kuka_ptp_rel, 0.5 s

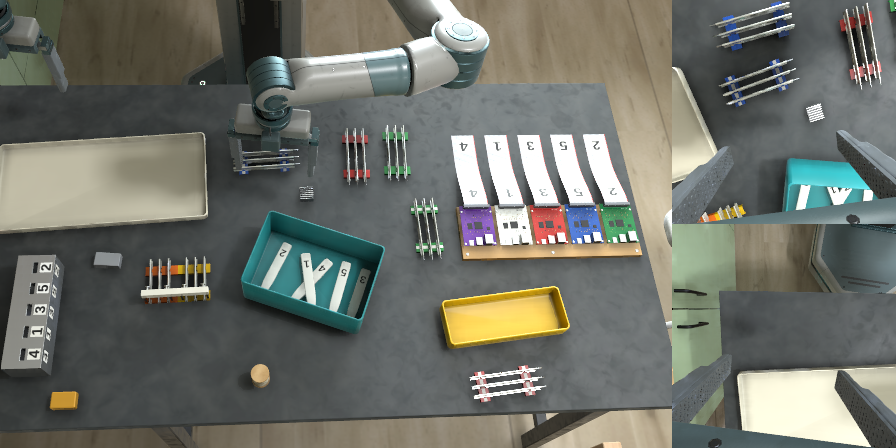R joints 118 69 -100 122 -73 98 -126, 461 -380 162, 0 0 -100, 0 100 0, 128. L joints 101 31 -88 102 -79 96 -109, 585 128 141, 0 0 -100, 0 100 0, 128. Torso joints 570. Base. Camera 1286 240 1349, -44 1 -90, -9 99 6

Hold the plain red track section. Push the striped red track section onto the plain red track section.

R: PTP_REL {A1 0.07, A2 0.30, A3 0.05, A4 0.17, A5 0.00, A6 0.04, A7 -0.10}
L: PTP_REL {A1 0.12, A2 -0.10, A3 0.03, A4 0.21, A5 0.05, A6 0.05, A7 0.31}
SET_base({forward 82.2, left 115.2, turn_left -4.42})
